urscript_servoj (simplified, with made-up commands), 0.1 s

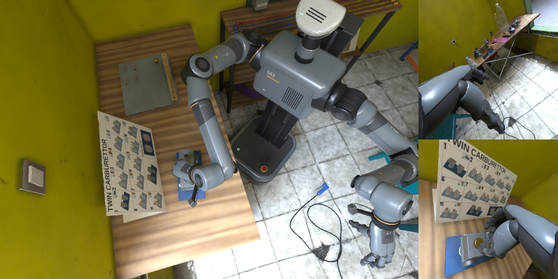R joints 107 32 -99 78 93 -104 143, 633 -81 188, 0 -1 -100, 14 -99 1, 35, tips 17 21 124, 26 72 125, 6 73 125, -13 40 67. L joints -14 71 34 130 51 -104 64, 423 509 238, 1 0 -100, -64 -77 0, 96, tips 17 13 122, 29 -106 123, 6 -107 125, -18 -107 121. Torso joints 606. Base. Camera 710 148 1064, -27 -28 -92, -65 76 -3
right: servoj([1.8679, 0.5501, -1.7320, 1.3659, 1.6280, -1.8172, 2.5015])
right: rq_move(162)
right: set_thumb([0.017, 0.021, 0.124])
right: set_index([0.026, 0.072, 0.125])
right: set_middle([0.006, 0.073, 0.125])
right: set_ring([-0.013, 0.040, 0.067])
left: servoj([-0.2510, 1.2334, 0.5957, 2.2660, 0.8823, -1.8069, 1.1237])
left: rq_move(0)
left: set_thumb([0.017, 0.013, 0.122])
left: set_index([0.029, -0.106, 0.123])
left: set_middle([0.006, -0.107, 0.125])
left: set_ring([-0.018, -0.107, 0.121])
set_torso([0.606])
set_base([0.000, 0.000, 0.0000])

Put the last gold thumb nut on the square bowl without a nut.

right: servoj([1.8758, 0.6535, -1.7367, 1.5292, 1.5634, -1.7527, 2.4332])
right: rq_move(158)
right: set_thumb([0.017, 0.020, 0.124])
right: set_index([0.026, 0.073, 0.125])
right: set_middle([0.006, 0.074, 0.125])
left: servoj([-0.2506, 1.2337, 0.5963, 2.2673, 0.8828, -1.8083, 1.1246])
set_base([0.000, 0.000, -0.0005])
